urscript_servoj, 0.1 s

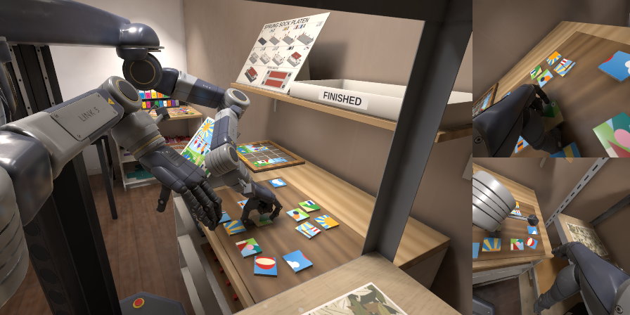R joints 32 77 -95 136 40 -103 98, 343 -81 174, 0 0 -100, 100 0 0, 96, tips 15 -12 123, 21 106 124, 4 106 125, -13 107 122, -28 104 102. L joints 32 66 -113 99 28 -90 119, 458 143 10, 0 0 -100, -79 -61 0, 36, tips 15 -12 111, 16 -82 112, 6 -43 74, -10 -40 66, -21 -39 60. Torso joints 624. Base. Camera 535 -444 458, -23 89 -39, 97 26 1
servoj([0.5525, 1.3478, -1.6664, 2.3686, 0.7055, -1.7921, 1.7120]) # right
rq_move(0) # right
set_thumb([0.015, -0.012, 0.123]) # right
set_index([0.021, 0.106, 0.124]) # right
set_middle([0.004, 0.106, 0.125]) # right
set_ring([-0.013, 0.107, 0.122]) # right
set_little([-0.028, 0.104, 0.102]) # right
servoj([0.5556, 1.1455, -1.9778, 1.7193, 0.4834, -1.5648, 2.0795]) # left
rq_move(160) # left
set_thumb([0.015, -0.012, 0.111]) # left
set_index([0.016, -0.082, 0.112]) # left
set_middle([0.006, -0.043, 0.074]) # left
set_ring([-0.010, -0.040, 0.066]) # left
set_little([-0.021, -0.039, 0.060]) # left
set_torso([0.624])
set_base([0.000, 0.000, 0.0000])

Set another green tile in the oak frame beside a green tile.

servoj([0.5558, 1.1446, -1.9794, 1.7184, 0.4837, -1.5633, 2.0789]) # left
rq_move(180) # left
set_thumb([0.016, -0.017, 0.107]) # left
set_index([0.016, -0.077, 0.108]) # left
set_middle([0.006, -0.044, 0.073]) # left
set_base([0.000, 0.000, 0.0001])
